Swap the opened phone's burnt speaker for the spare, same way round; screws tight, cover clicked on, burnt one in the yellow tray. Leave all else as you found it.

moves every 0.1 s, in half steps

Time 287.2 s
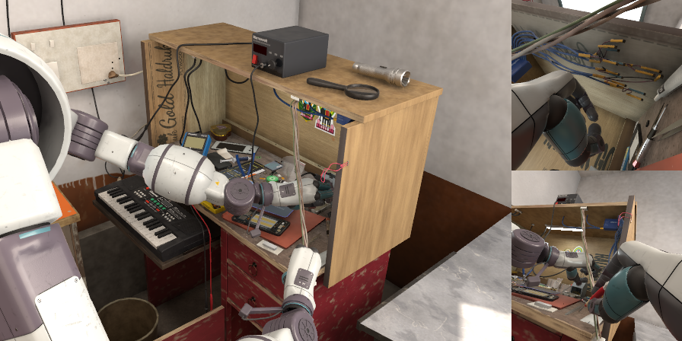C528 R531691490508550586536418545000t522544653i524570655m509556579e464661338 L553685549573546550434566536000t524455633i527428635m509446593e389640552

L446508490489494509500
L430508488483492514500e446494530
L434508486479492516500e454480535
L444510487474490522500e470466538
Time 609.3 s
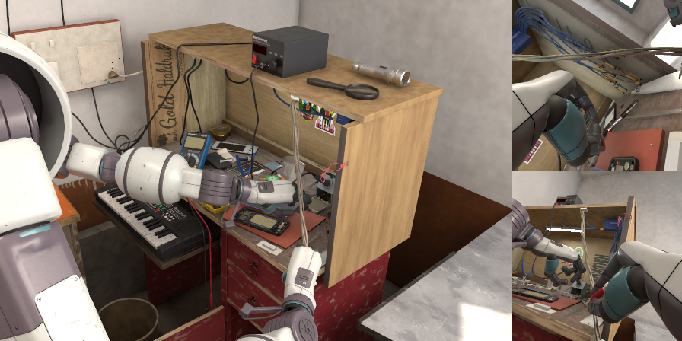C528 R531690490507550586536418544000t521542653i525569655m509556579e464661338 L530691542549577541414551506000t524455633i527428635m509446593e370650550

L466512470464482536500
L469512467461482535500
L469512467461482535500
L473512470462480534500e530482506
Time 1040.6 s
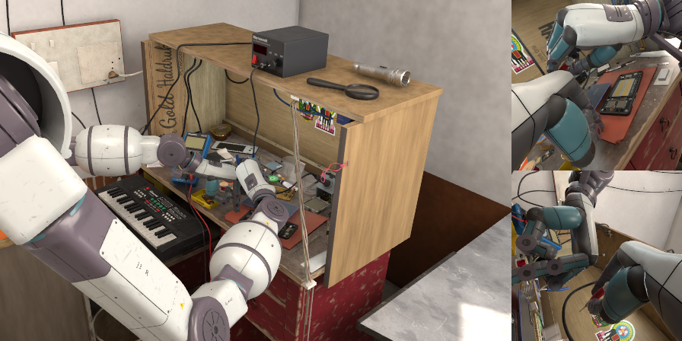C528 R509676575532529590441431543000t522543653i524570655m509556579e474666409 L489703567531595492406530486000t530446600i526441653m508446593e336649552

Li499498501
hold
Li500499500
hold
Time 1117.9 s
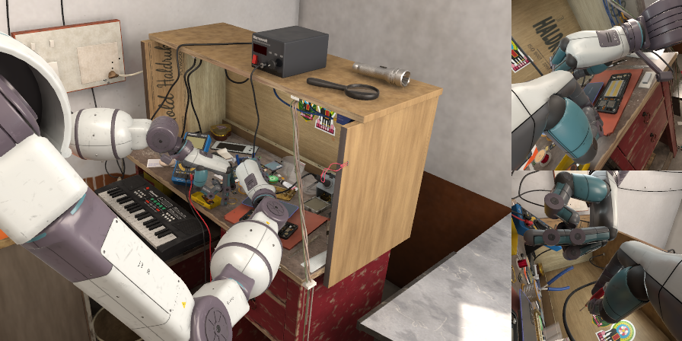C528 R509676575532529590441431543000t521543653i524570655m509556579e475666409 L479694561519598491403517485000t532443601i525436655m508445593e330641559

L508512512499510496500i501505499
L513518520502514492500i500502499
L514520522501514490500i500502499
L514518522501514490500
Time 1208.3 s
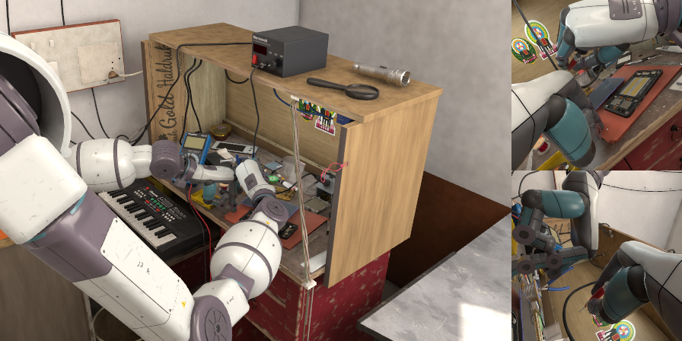C528 R509676575532529590441431543000t522543653i525570655m509556579e475666409 L486703567533594502414531459000t530446600i526441653m508446593e333660539

hold
hold
hold
hold
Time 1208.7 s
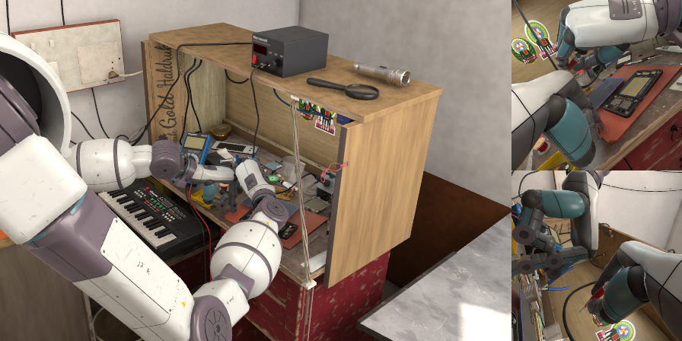C528 R509676575532529590441431543000t522543653i525570655m509556579e475666409 L486703567533594502414531459000t530446600i526441653m508446593e333660539

hold
hold
hold
hold
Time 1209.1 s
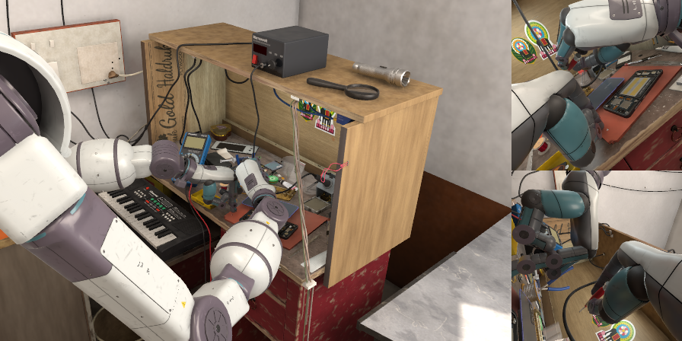C528 R509676575532529590441431543000t522543653i525570655m509556579e475666409 L486703567533594502414531459000t530446600i526441653m508446593e333660539

hold
hold
hold
hold
L497494495
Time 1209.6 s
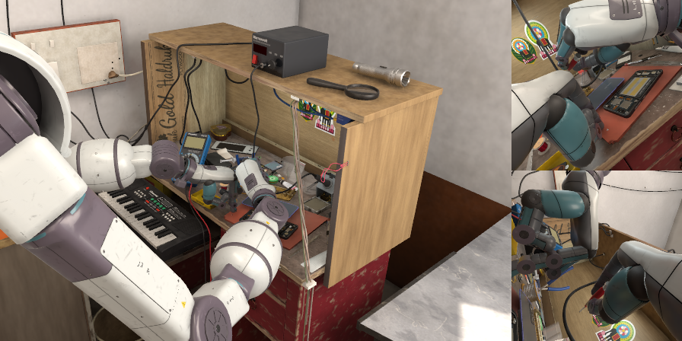C528 R509676575532529590441431543000t522543653i525570655m509556579e475666409 L486703567533594502414531459000t530446600i526441653m508446593e333660539

L493490490
L491490482
L490496478
L489500476
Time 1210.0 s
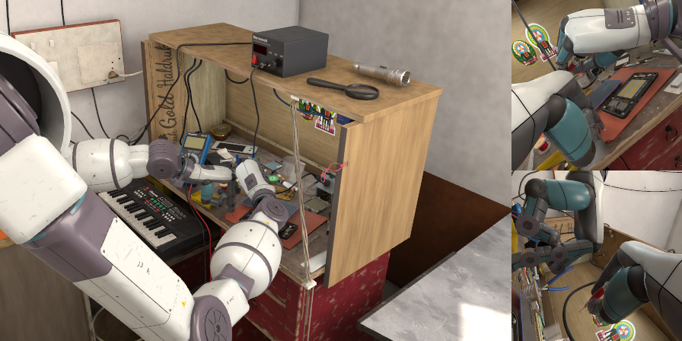C528 R509676575532529590441431543000t522543653i525570655m509556579e475666409 L485701564533594502414531459000t530446600i526441653m508446593e331660538

L489504479
L494504487
L497506495
L500506500
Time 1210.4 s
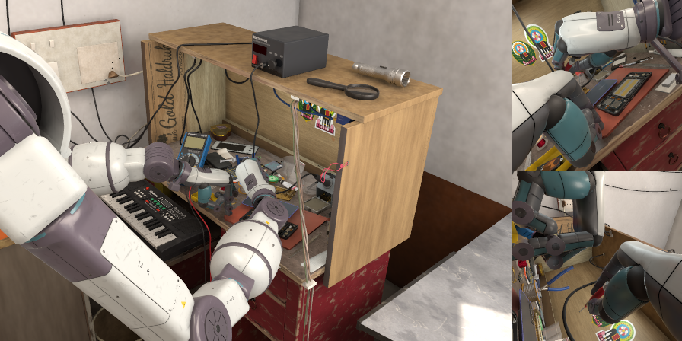C528 R509676575532529590441431543000t522543653i525570655m509556579e475666409 L483702560533594502414531459000t530446600i526441653m508446593e329661536

L500508500
hold
hold
hold
hold
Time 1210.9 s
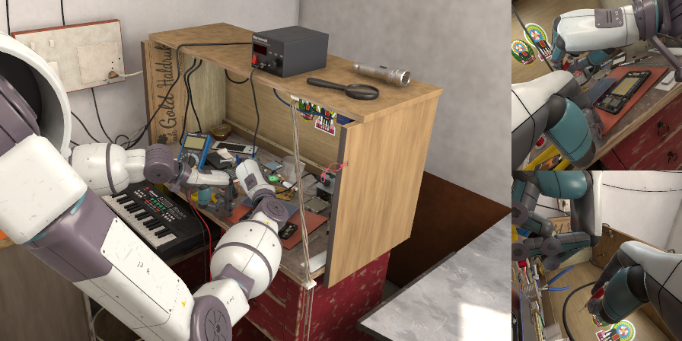C528 R509676575532529590441432543000t522543653i525570655m509556579e475666409 L483703560533594502414531459000t530446600i526441653m508446593e329661536

L501500502
L502500503
hold
L501500502
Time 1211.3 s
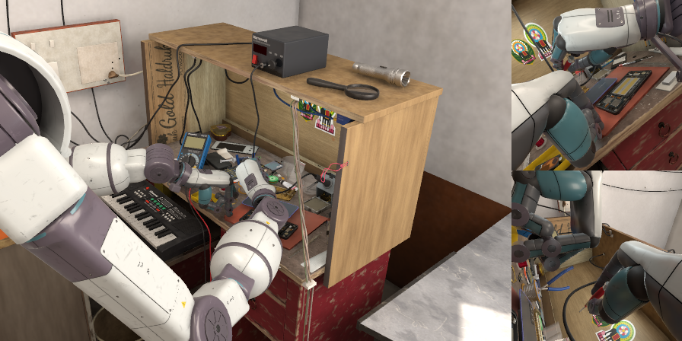C528 R509676575532529590441432543000t522543653i525570655m509556579e475666409 L484703561533594502414531459000t530446600i526441653m508446593e330661536

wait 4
L503500501
L504500502
hold
hold
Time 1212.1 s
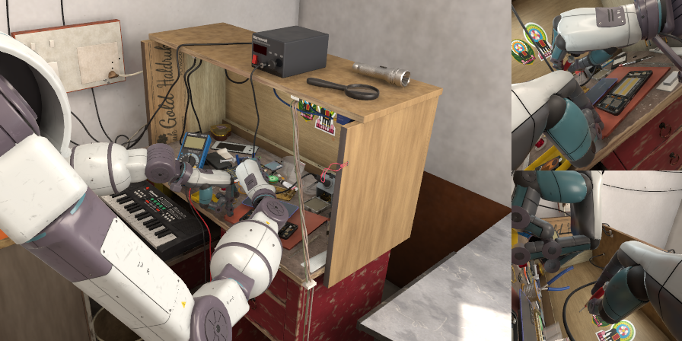C528 R509676575532529590441431543000t522543653i525570655m509556579e475666409 L484703561533594502414531459000t530446600i526441653m508446593e330661536

hold
hold
hold
hold
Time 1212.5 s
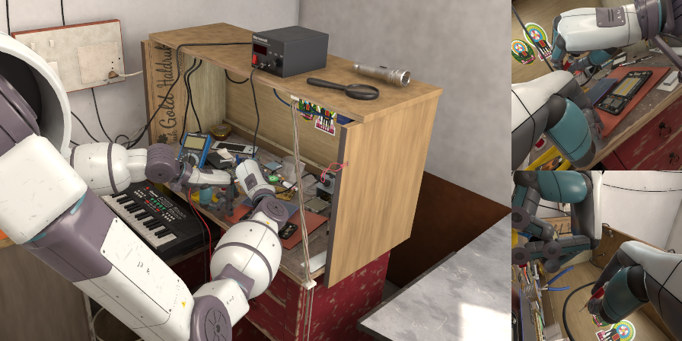C528 R509676575532529590441431543000t522543653i525570655m509556579e475666409 L484703561533594502414531459000t530446600i526441653m508446593e330661536

hold
hold
hold
hold
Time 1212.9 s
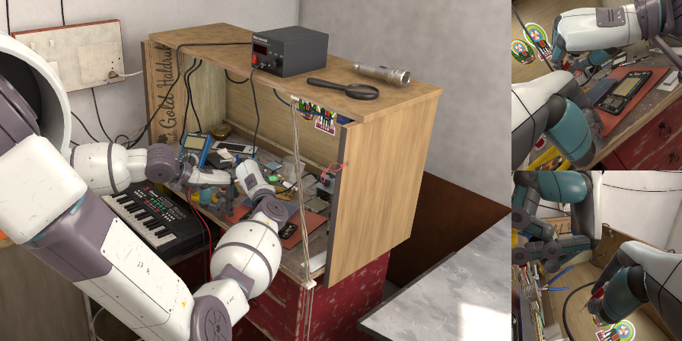C528 R509676575532529590441431543000t522543653i525570655m509556579e475666409 L484703561533594502414531459000t530446600i526441653m508446593e330661536

hold
hold
hold
L500498500
L499498498
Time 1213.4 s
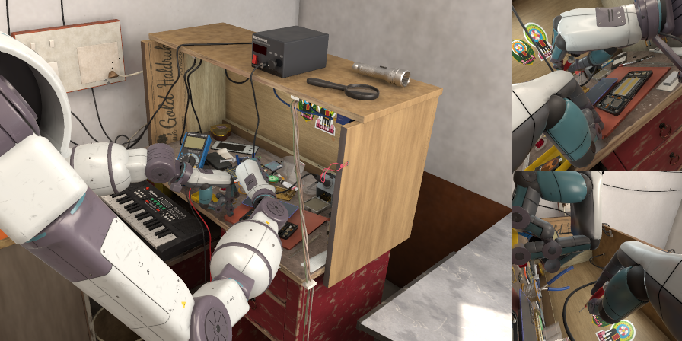C528 R509676575532529590441431543000t522543653i525570655m509556579e475666409 L484703561533594502414531459000t530446600i526441653m508446593e330661536

L497496499
L497494499
Rt501508498i501490497 L501494502
L507494503
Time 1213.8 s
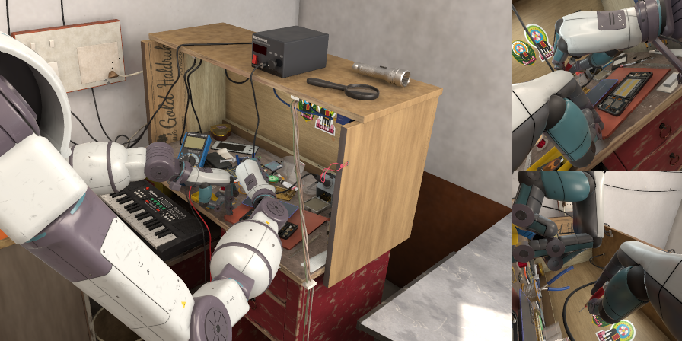C528 R509676575532529590441432543000t522543653i525570655m509556579e475666409 L484702561533594502414531459000t530446600i526441653m508446593e330661536

L512498507
L517498511
L519500514
L519500514
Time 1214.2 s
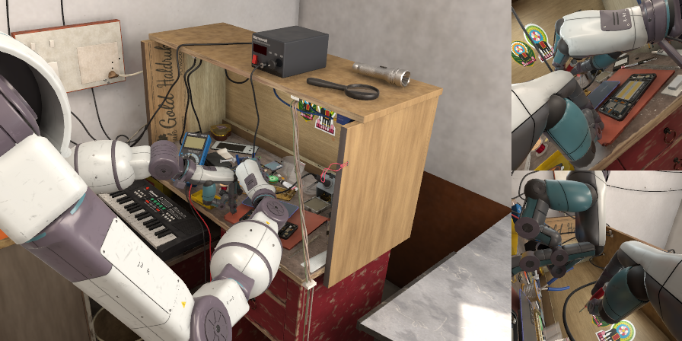C528 R509676575532529590441432543000t522542653i524569655m509556579e475666409 L487701563533594502414531459000t530446600i526441653m508446593e333661537

hold
hold
L500500500
hold
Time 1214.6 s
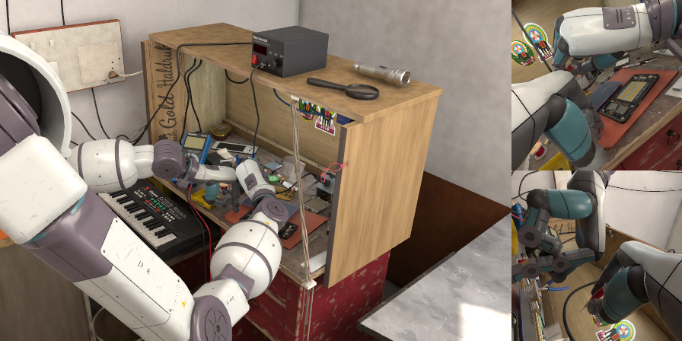C528 R509676575532529590441431543000t522542653i524569655m509556579e475666409 L488702564533594502414531459000t530446600i526441653m508446593e334661538

L500500500
L491502494
L485502488
L485502488
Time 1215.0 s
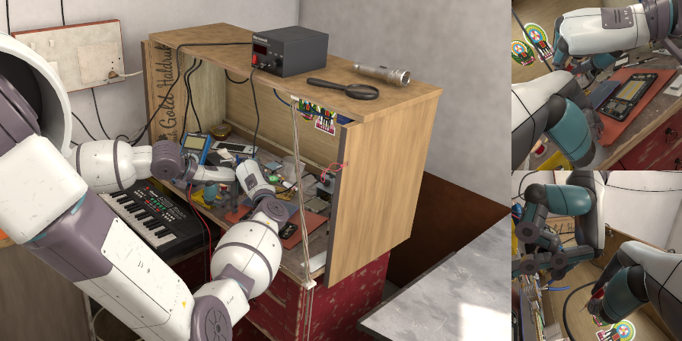C528 R509676575532529590441431543000t522542653i524569655m509556579e475666409 L487702563533594502414531459000t530446600i526441653m508446593e333661537

L489500490
L494504494
hold
L501502502
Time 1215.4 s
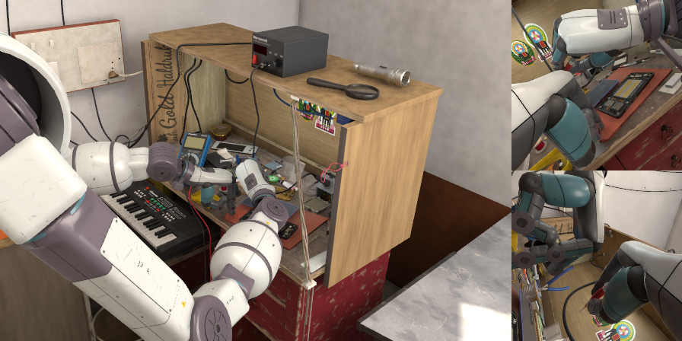C528 R509676575532529590441431543000t522542653i524569655m509556579e475666409 L485702562533594502414531459000t530446600i526441653m508446593e331661536

L501502502
hold
hold
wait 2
L499500503
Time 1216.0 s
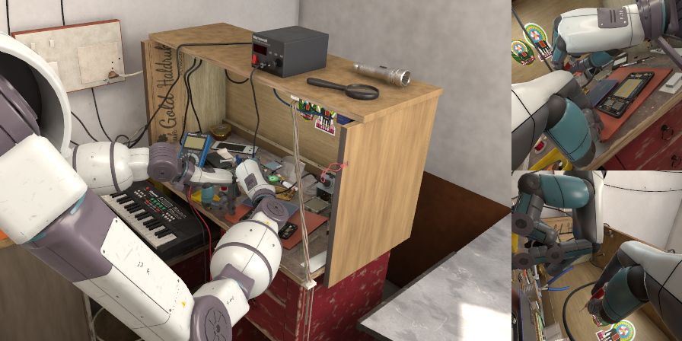C528 R509676575532529590441431543000t522542653i524569655m509556579e475666409 L486703562533594502414531459000t530446600i526441653m508446593e332661536

L501500504
L502500506
hold
L501500504
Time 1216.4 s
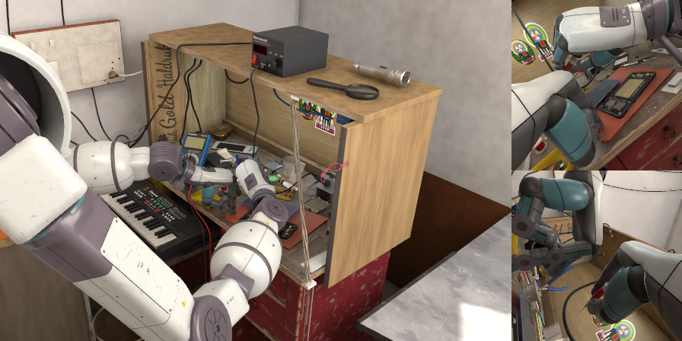C528 R509676575532529590441431543000t522542653i524569655m509556579e475666409 L486703563533594502414531459000t530446600i526441653m508446593e332661537

L501500504
L499500506
hold
hold
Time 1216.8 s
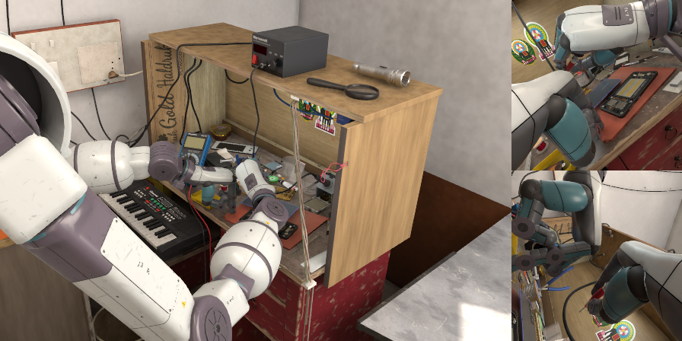C528 R509676575532529590441431543000t522542653i524569655m509556579e475666409 L486703564533594502414531459000t530446600i526441653m508446593e332661537

hold
hold
L500498500
L500496500
L503494501
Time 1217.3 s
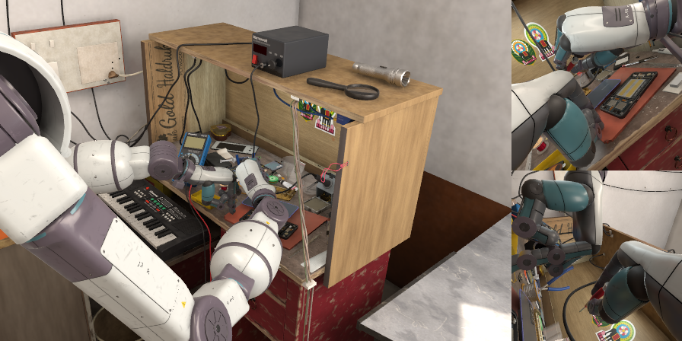C528 R509676575532529590441431543000t522542653i524569655m509556579e475666409 L486702564533594502414531459000t530446600i526441653m508446593e332661537

L510496505
L519498507
L516498506
hold
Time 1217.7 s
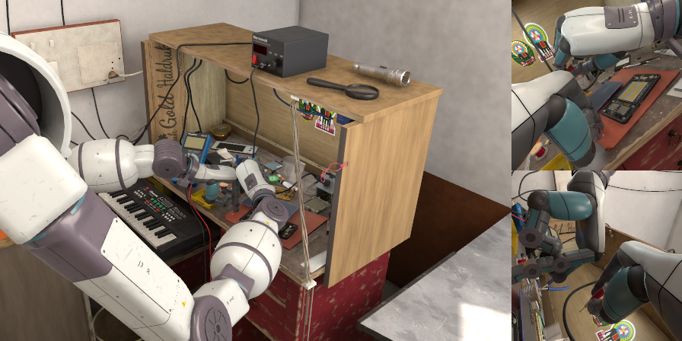C528 R509676575532529590441431543000t522542653i524569655m509556579e475666409 L489701565533594502414531459000t530446600i526441653m508446593e335661538

L500500500
hold
hold
L500502493
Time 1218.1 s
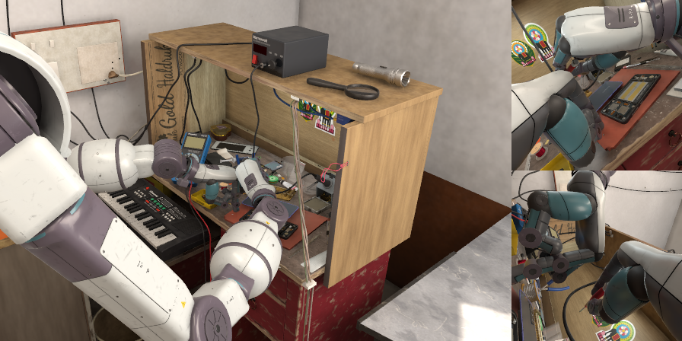C528 R509676575532529590441431543000t522542653i524569655m509556579e475666409 L488702565533594502414531459000t530446600i526441653m508446593e335661538

L501506487
L502508489
hold
L500502500
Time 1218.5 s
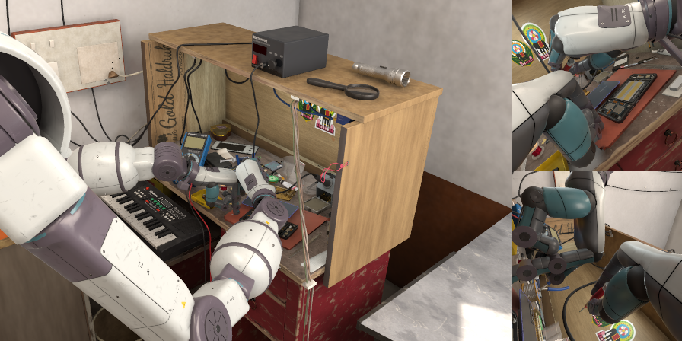C528 R509676575532529590441431543000t522542653i524569655m509556579e475666409 L489703563533594502414531459000t530446600i526441653m508446593e335662537

L497502499
hold
hold
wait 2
L498500501
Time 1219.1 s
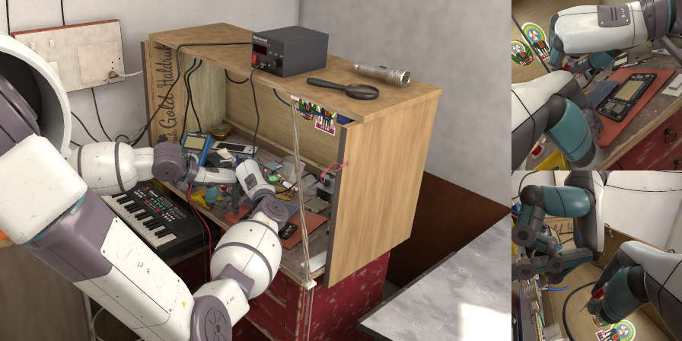C528 R509676575532529590441431543000t522542653i524569655m509556579e475666409 L488703563533594502414531459000t530446600i526441653m508446593e334662537

L496500501
hold
hold
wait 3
L503500501
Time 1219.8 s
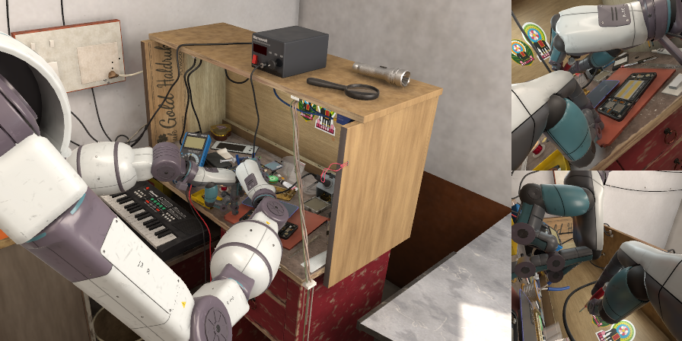C528 R509676575532529590441431543000t522542653i524569655m509556579e475666409 L488703563533594502414531459000t530446600i526441653m508446593e334661537

L504500499
L504502499
hold
hold
hold
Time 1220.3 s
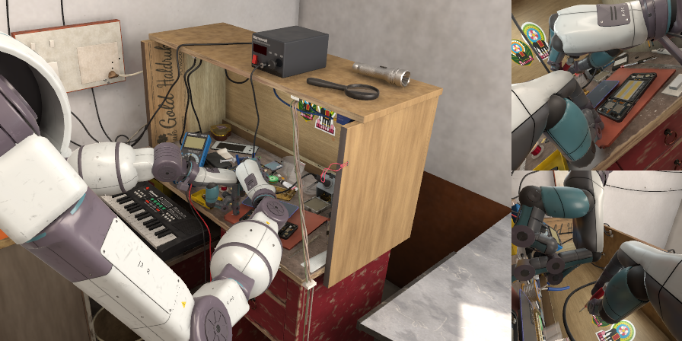C528 R509676575532529590441431543000t522542653i524569655m509556579e475666409 L489703563533594502414531459000t530446600i526441653m508446593e335662537

L498500501e497496507
L497500499e496496505
L497500499e497496502
L497500499
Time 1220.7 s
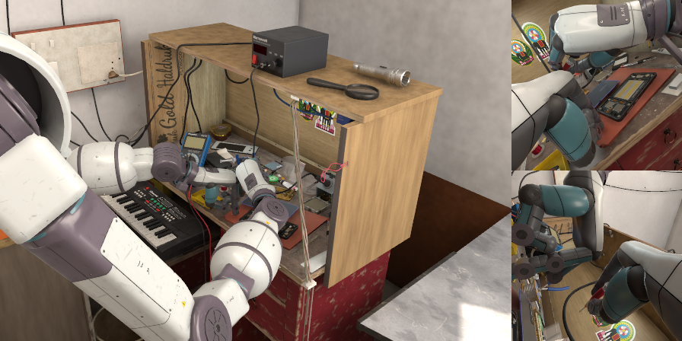C528 R509676575532529590441432543000t522542653i524569655m509556579e475665409 L488703563533594502414531459000t530446600i526441653m508446593e334661537

hold
hold
hold
hold
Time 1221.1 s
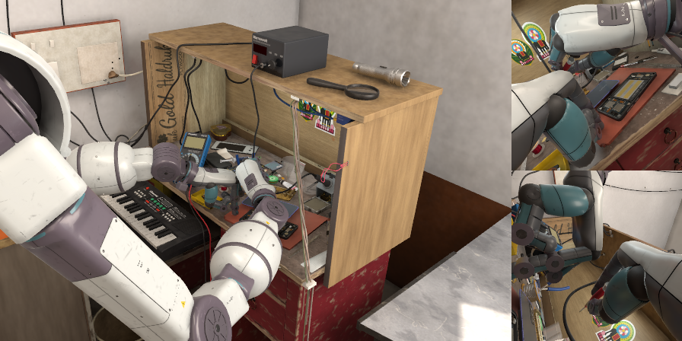C528 R509676575532529590441431543000t522542653i524569655m509556579e475665409 L488703563533594502414531459000t530446600i526441653m508446593e334661537

hold
Rt500509498
hold
L498498501
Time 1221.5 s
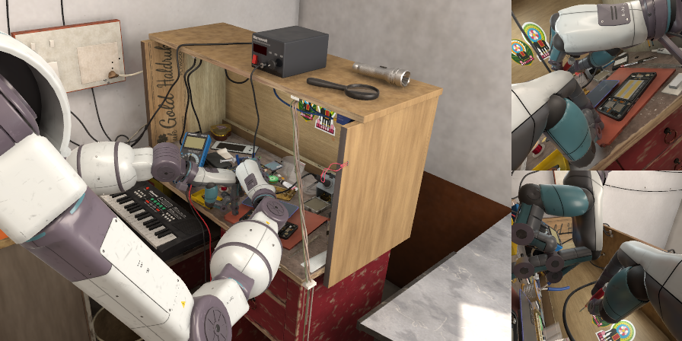C528 R509676575532529590441431543000t521542653i524569655m509556579e475665409 L488703563533594502414531459000t530446600i526441653m508446593e334661537

hold
hold
hold
hold
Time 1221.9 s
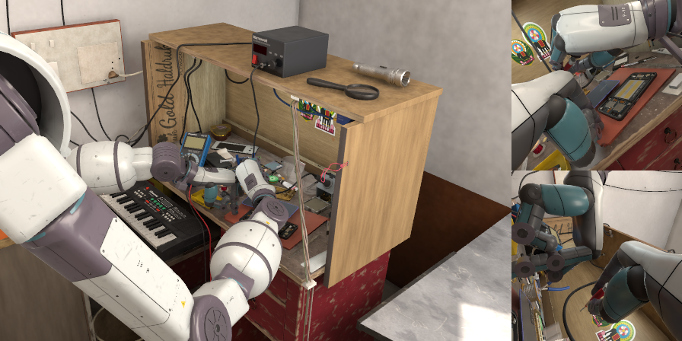C528 R509676575532529590441431543000t521542653i524569655m509556579e475665409 L488703563533594502414531459000t530446600i526441653m508446593e334661537

hold
hold
hold
hold
L502500499
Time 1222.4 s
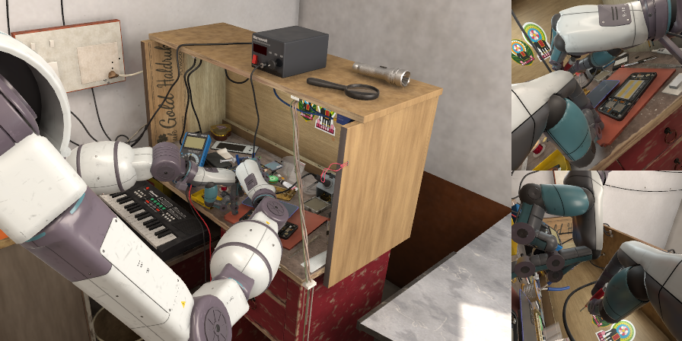C528 R509676575532529590441431543000t521542653i524569655m509556579e475665409 L488703563533594502414531459000t530446600i526441653m508446593e334661537

L504500499
hold
hold
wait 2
L500502500
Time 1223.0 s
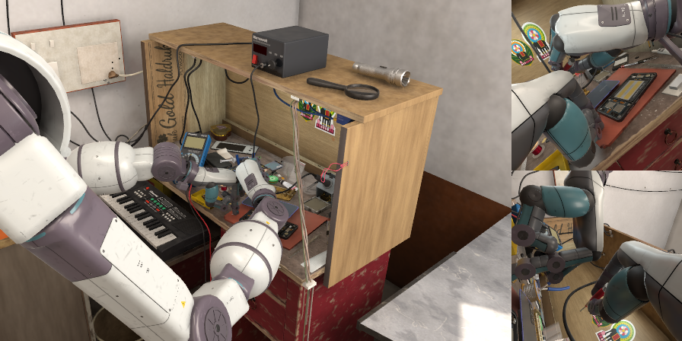C528 R509676575532529590441431543000t521542653i524569655m509556579e475665409 L488703563533594502414531459000t530446600i526441653m508446593e334661537

hold
L497500499
hold
hold
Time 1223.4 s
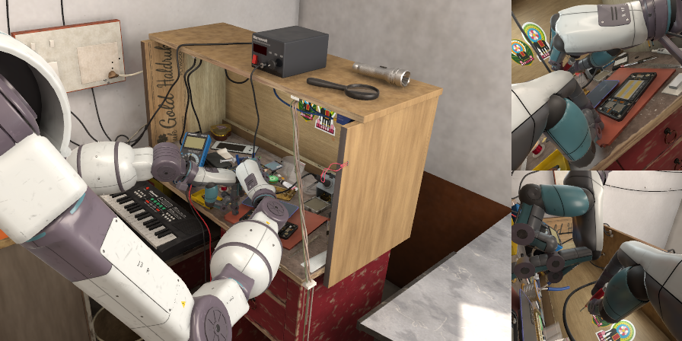C528 R509676575532529590441431543000t521542653i524569655m509556579e475665409 L488703563533594502414531459000t530446600i526441653m508446593e334661537

hold
hold
Rt502509497i501492497 L498500501
hold
hold
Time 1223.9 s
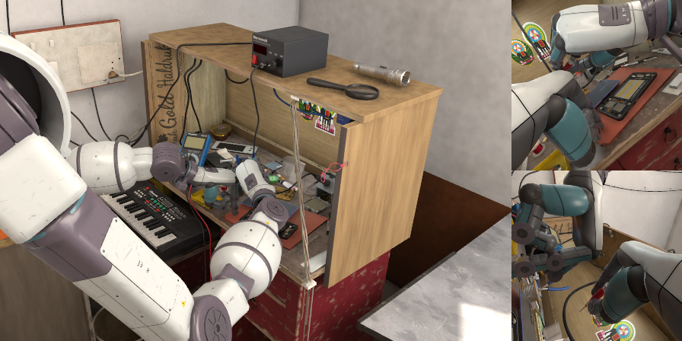C528 R509676575532529590441431543000t521543653i524569655m509556579e475665409 L488703563533594502414531459000t530446600i526441653m508446593e334661537

hold
hold
hold
hold
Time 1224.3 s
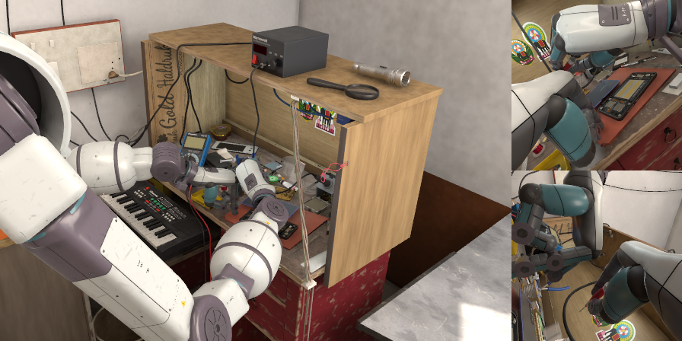C528 R509676575532529590441431543000t521543653i524569655m509556579e475665409 L488703563533594502414531459000t530446600i526441653m508446593e334661537

hold
L497500499
hold
hold
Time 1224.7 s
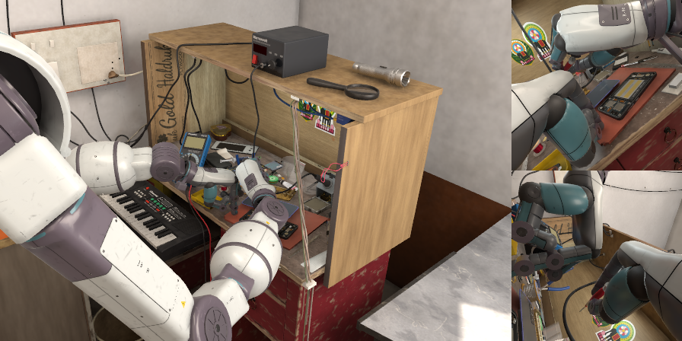C528 R509676575532529590441431543000t521543653i524569655m509556579e475665409 L487703563533594502414531459000t530446600i526441653m508446593e333661537

hold
hold
hold
hold
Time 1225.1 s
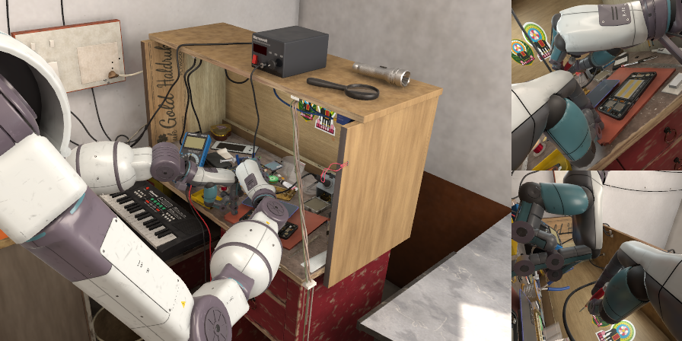C528 R509676575532529590441431543000t521543653i524569655m509556579e475665409 L487703563533594502414531459000t530446600i526441653m508446593e333661537

hold
L497500499
hold
hold
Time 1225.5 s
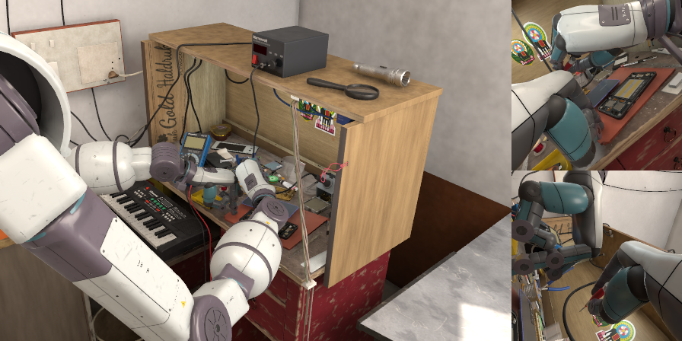C528 R509676575532529590441431543000t521543653i524569655m509556579e475665409 L487703563533594502414531459000t530446600i526441653m508446593e333661537

hold
hold
Li499498501
hold
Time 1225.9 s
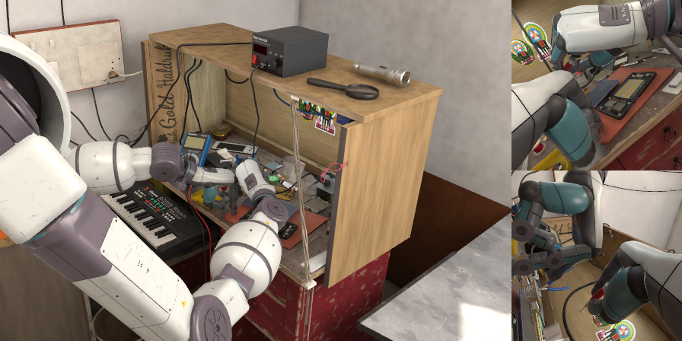C528 R509676575532529590441431543000t521543653i524569655m509556579e475665409 L487703563533594502414531459000t530446600i526440654m508446593e333661537

hold
Li500499500
Li499500500
Li499500500
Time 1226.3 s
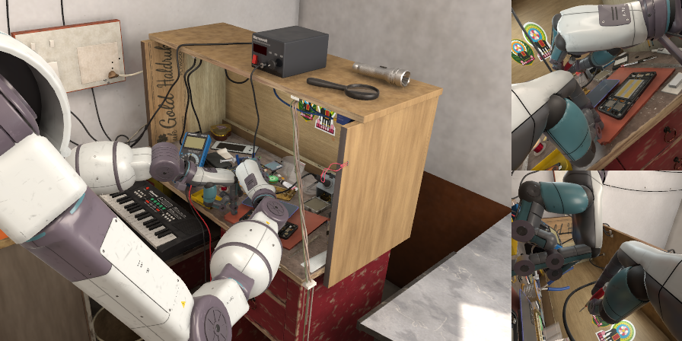C528 R509676575532529590441431543000t521543653i524569655m509556579e475665409 L487703563533594502414531459000t530446600i526440654m508446593e333661537

Li500499500
Li500501500
hold
hold
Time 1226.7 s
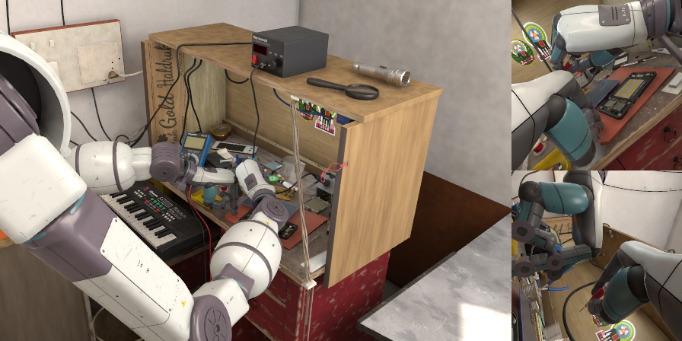C528 R509676575532529590441431543000t521543653i524569655m509556579e475665409 L487703563533594502414531459000t530446600i526440654m508446593e333661537

hold
Li500501500
hold
hold
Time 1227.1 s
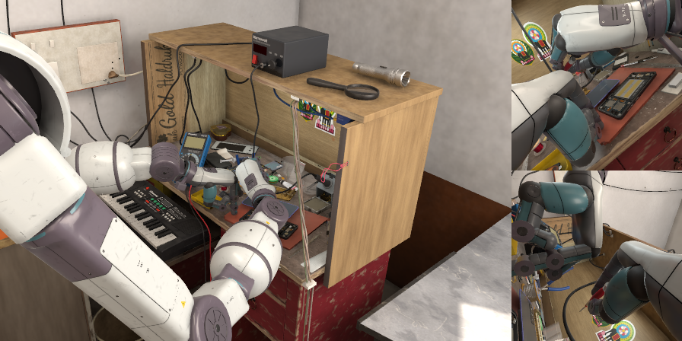C528 R509676575532529590441431543000t521543653i524569655m509556579e475665409 L487703563533594502414531459000t530446600i526440654m508446593e333661537

hold
hold
hold
hold
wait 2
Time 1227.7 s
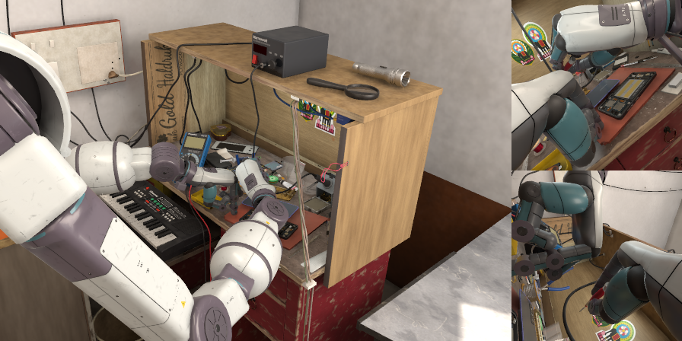C528 R509676575532529590441431543000t521543653i524569655m509556579e475665409 L487703563533594502414531459000t530446600i526440654m508446593e333661537

hold
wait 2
L498500501
hold
L497498499
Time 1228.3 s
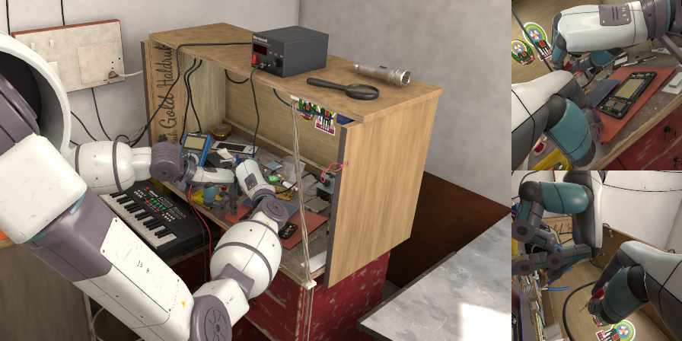C528 R509676575532529590441431543000t521543653i524569655m509556579e475665409 L487703563533594502414531459000t530446600i526440654m508446593e333661537

Li500501500
L500500500
hold
hold
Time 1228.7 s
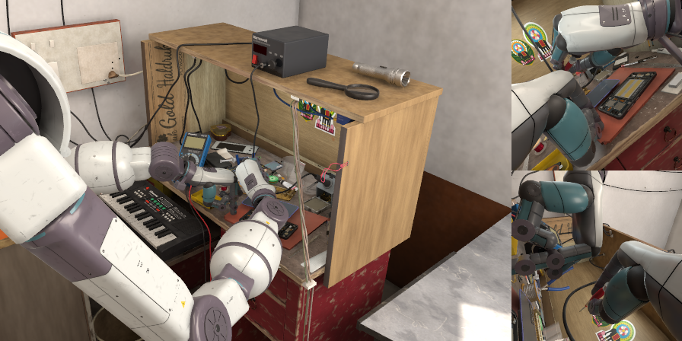C528 R509676575532529590441431543000t521543653i524569655m509556579e475665409 L487703563533594502414531459000t530446600i526441653m508446593e333661537

hold
hold
hold
hold
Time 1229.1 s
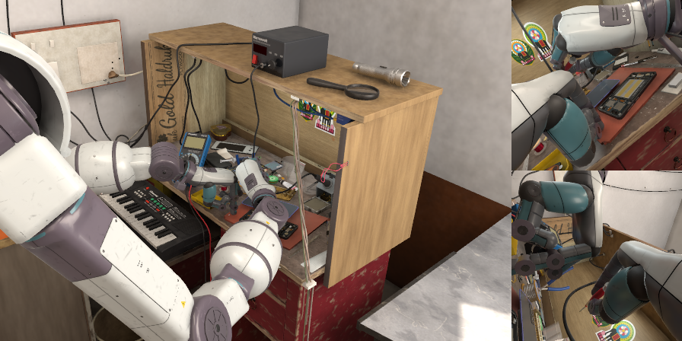C528 R509676575532529590441431543000t521543653i524569655m509556579e475665409 L487703563533594502414531459000t530445600i526441653m508446593e333661537

hold
hold
hold
hold
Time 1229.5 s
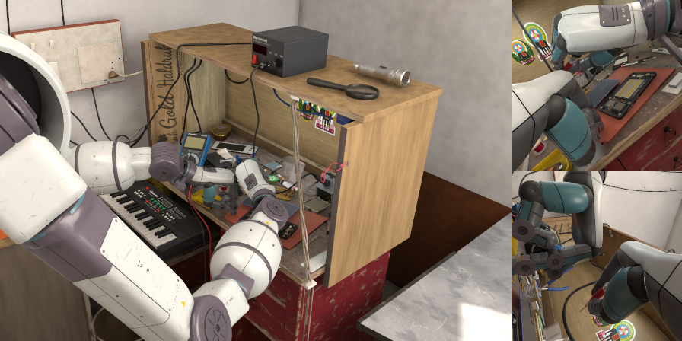C528 R509676575532529590441431543000t521543653i524569655m509556579e475665409 L487703563533594502414531459000t530445600i526441653m508446593e333661537

hold
hold
hold
hold
